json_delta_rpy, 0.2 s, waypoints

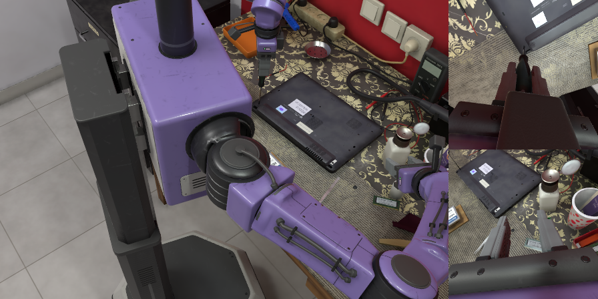R 512 -168 178, 20 79 -58, 97 -24 0, 42. L 350 265 162, -1 0 -100, -35 -94 0, 23. Base. Camera -107 -685 1096, 21 59 -78, 94 -34 -1

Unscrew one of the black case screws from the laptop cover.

{"right": {"position": {"x": 0.0, "y": 0.1, "z": -0.1}}, "left": {"position": {"x": -1.7, "y": 3.9, "z": -2.1}, "rotation": {"roll": 0.0, "pitch": 0.0, "yaw": 34.5}, "grip": 0.00}, "base": {"forward": 0.1, "left": 0.0, "turn_left": 0.0}}
